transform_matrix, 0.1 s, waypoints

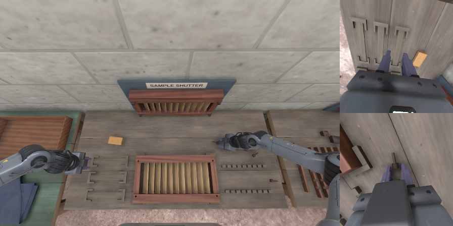R 360 -332 16, 9 32 -94, 97 -26 0, 28. L 232 434 171, 0 2 -100, 100 -1 0, 32. Base. Head 0 69. Camera 216 0 942, 36 0 -93, 0 -100 0
right matrix: 0.244 0.966 0.086 0.360 0.912 -0.259 0.318 -0.332 0.330 0.001 -0.944 0.016; gripper: 0.028
left matrix: 0.006 1.000 -0.002 0.232 1.000 -0.006 0.016 0.434 0.016 -0.002 -1.000 0.171; gripper: 0.032
base: 0.000 0.000 0.000
head: -0.002 1.200

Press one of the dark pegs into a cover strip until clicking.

right matrix: 0.235 0.968 0.086 0.360 0.914 -0.250 0.318 -0.332 0.330 0.004 -0.944 0.015; gripper: 0.000
left matrix: -0.004 1.000 0.001 0.232 1.000 0.004 0.004 0.435 0.004 0.002 -1.000 0.172
head: 0.005 1.200
